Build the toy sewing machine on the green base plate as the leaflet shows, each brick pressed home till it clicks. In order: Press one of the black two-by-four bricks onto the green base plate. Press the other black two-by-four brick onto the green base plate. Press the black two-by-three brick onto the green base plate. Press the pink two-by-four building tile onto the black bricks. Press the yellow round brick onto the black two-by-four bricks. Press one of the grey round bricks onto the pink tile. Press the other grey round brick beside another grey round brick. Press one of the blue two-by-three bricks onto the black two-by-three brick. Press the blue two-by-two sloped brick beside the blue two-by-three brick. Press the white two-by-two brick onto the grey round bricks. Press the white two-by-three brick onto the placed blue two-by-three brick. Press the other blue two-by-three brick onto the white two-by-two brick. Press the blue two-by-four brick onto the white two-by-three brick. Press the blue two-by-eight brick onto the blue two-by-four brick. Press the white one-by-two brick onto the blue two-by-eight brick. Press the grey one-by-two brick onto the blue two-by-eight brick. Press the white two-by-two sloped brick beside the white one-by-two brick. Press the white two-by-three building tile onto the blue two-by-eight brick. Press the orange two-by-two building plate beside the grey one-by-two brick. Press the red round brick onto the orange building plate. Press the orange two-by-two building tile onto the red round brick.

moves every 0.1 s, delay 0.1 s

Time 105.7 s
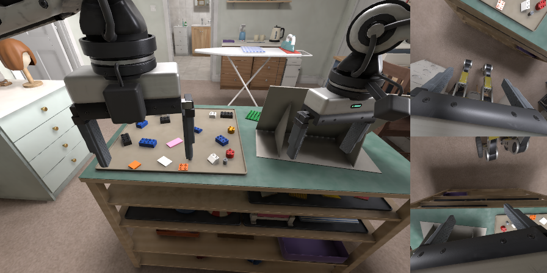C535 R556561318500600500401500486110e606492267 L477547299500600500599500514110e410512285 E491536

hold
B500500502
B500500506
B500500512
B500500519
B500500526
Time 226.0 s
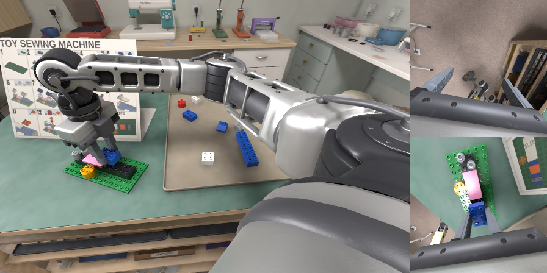C542 R438585325500600500532500595031e508541339 L370573187500600500495500600110e412532130 E453542

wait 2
R500505501
R500509501
R500511500
R500511500
R500509500
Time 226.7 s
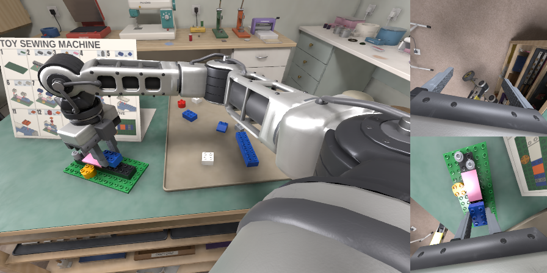C542 R438588325500600500532500595031e508543339 L370573187500600500495500600110e412532130 E453542

R500506500
R500503500
R500503500
R499504500
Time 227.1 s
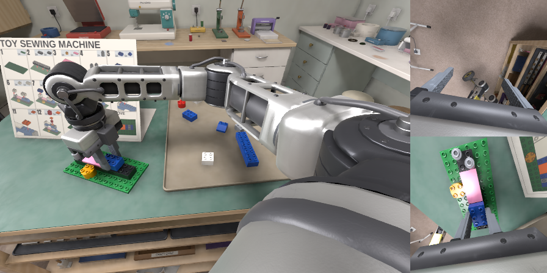C542 R438591325500600500532500595031e508544339 L370573187500600500495500600110e412532130 E453542

R500505500
R500507500
R500510500
R500513500
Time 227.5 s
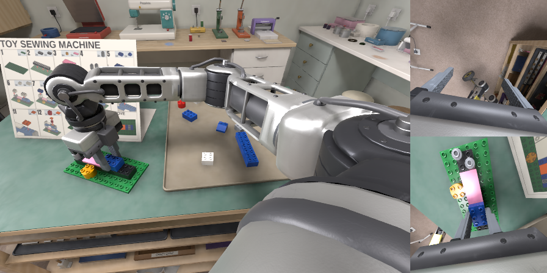C542 R438592325500600500532500595031e508544339 L369573187500600500495500600110e412532131 E453542

R500515500
hold
hold
R500515500
R500517500
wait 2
R500509500
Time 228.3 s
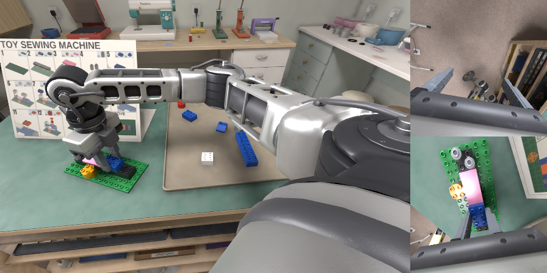C542 R437593326500600500532500595031e508545339 L369573187500600500495500600110e411532131 E453542

R500502500499500499514
R500501500499500499512
R500501500500500500500
hold
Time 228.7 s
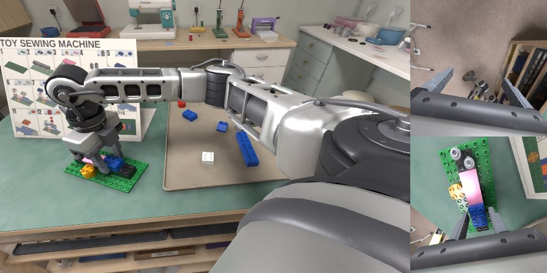C542 R438593325500600500532500595043e508545338 L370573187500600500495500600110e412532130 E453542

R501498500
R500491500
R501483500500502500500
R507476502500508500500
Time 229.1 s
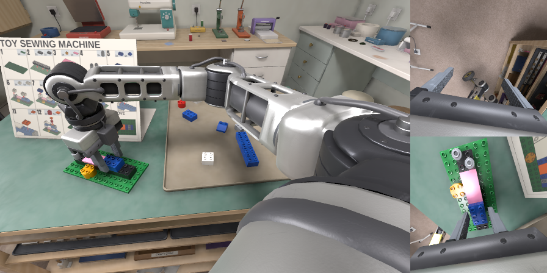C542 R438590325500600500532500595043e508544339 L370573187500600500495500600110e412532130 E453542

R515473505500515500500
R525478509500519500500
R532486511500520500500
R536494513499519499500
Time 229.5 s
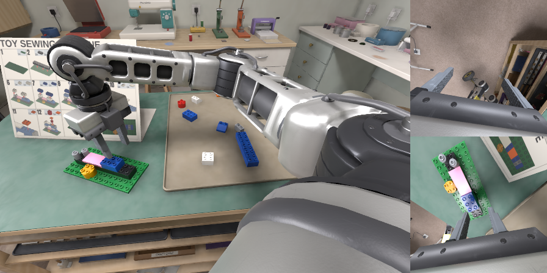C542 R446580328500600500553500585043e514540341 L370573187500600500495500600110e412532130 E453542

R537499514499519499510
R537501516500519500500
R536502518500520500500
R535503519500520499500
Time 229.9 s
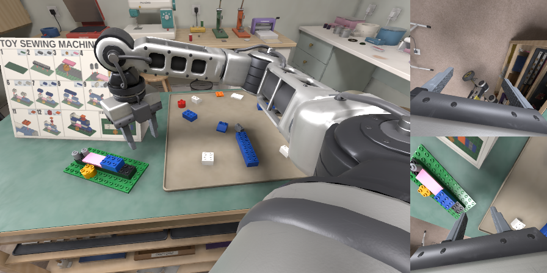C542 R462580334499600500575500567053e530540344 L370573187500600500495500600110e412532130 E453542

R534503520500519499500
R534503521500519500500
R534503522500519500500
R533503522500519500500
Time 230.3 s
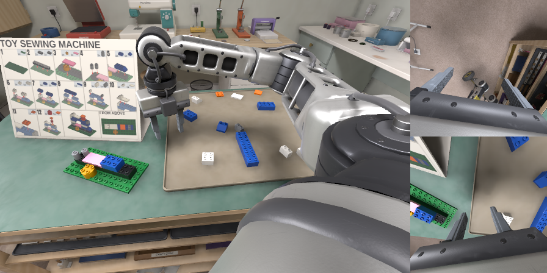C542 R476581343500600500591500542053e545540343 L370573187500600500495500600110e412532130 E453542

R533503522500519500500
R533503523500519500500
R532504524500519499500
R532504524500520499500
